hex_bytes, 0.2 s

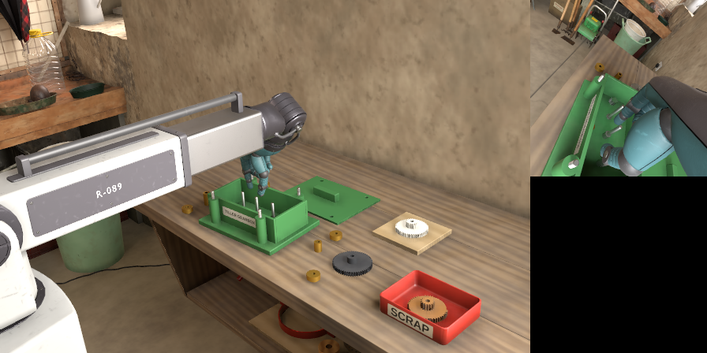R -68 608 1256, -3 100 -2, -55 0 83, 14, tips 15 24 122, 15 70 123, 6 36 87, -8 32 78, -18 32 71. Base. Camera 743, -3 42 91, 100 7 0

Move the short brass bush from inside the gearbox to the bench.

8429A88BF82E88364CDB1800800800800800800800800800800800800800800800800800800
